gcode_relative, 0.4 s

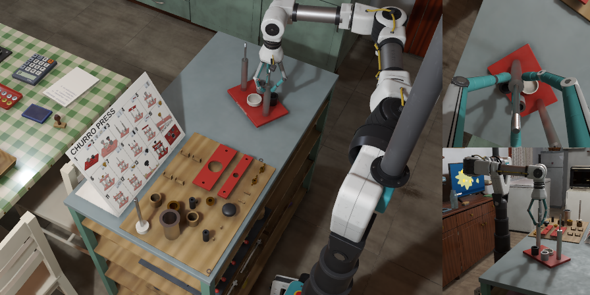R 483 -447 171, 0 0 -100, 100 -1 0, 23, tips 0 -17 200, 15 9 200, -18 9 200. Base. Camera -22 767 1461, 31 -54 -78, -87 -50 0

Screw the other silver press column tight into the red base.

G91 G1 X0.3 Y-0.1 Z0.2 A-0.1 B-0.1 C-39.5 S6.1
M100 (thumb) 0.0 6.9 -3.5
M100 (index) -8.0 -4.3 -3.3
M100 (middle) 7.9 -5.2 -3.3
